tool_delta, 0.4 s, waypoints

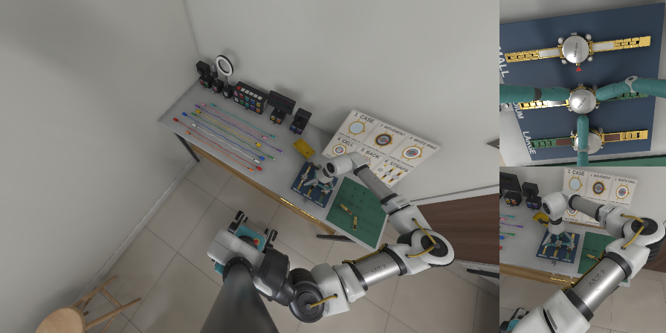R 369 947 260, 0 100 0, 93 0 36, 37, tips 0 -25 167, 21 13 167, -21 12 167. Base. Camera 951, -1 93 36, 100 1 0

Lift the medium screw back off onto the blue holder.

R500499500500500628501t500500500i500500500m500499500 B500500500
